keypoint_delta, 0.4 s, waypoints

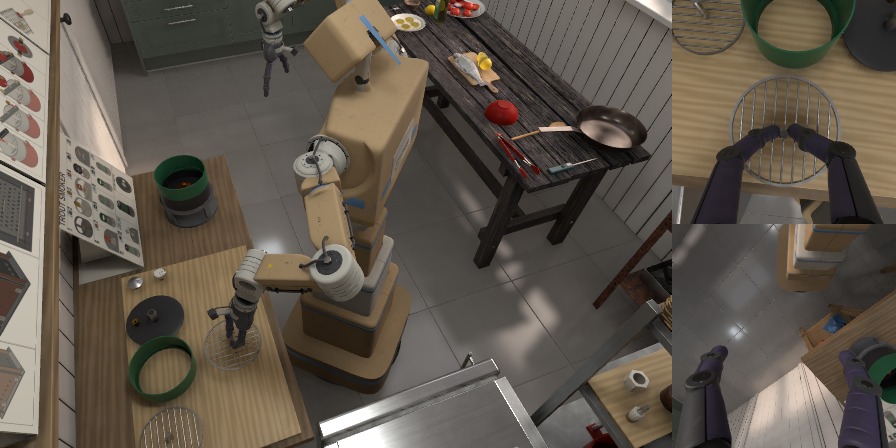R -182 911 1381, 0 100 0, -39 0 -92, 126, tips 0 -74 146, 0 74 147. L -256 1156 569, -33 93 -17, -46 0 89, 8, tips 0 13 146, 0 -12 146. Base. Camera 2148, 1 77 64, 100 -2 0

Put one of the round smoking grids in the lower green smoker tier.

R499500500 L413456513503499493495499507t500487494i500519491 B500500500
